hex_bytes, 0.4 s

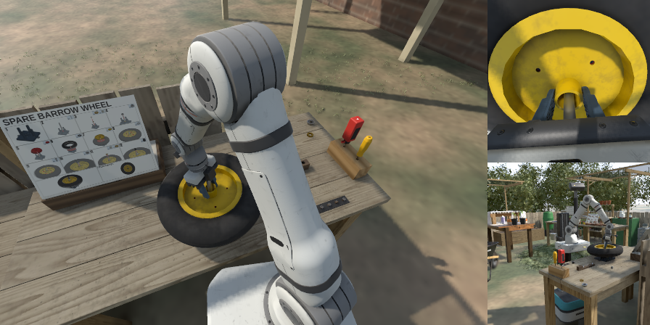R -119 626 420, 19 98 -9, 47 -1 89, 43. Base. Head -7 49. Camera 757, 0 75 66, 100 0 0

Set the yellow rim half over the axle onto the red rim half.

8008008008008008007B7800800800800800
